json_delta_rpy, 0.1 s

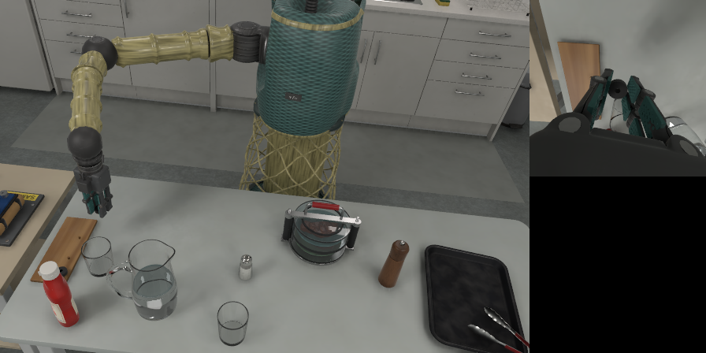R 795 -446 134, 1 0 -100, 4 100 0, 27. Base. Camera 1578 202 1071, -75 -15 -65, -26 96 7

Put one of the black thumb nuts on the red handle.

{"arm": {"position": {"x": -7.9, "y": 25.1, "z": 9.4}, "rotation": {"roll": -0.1, "pitch": -0.1, "yaw": -1.7}, "grip": 0.00}}
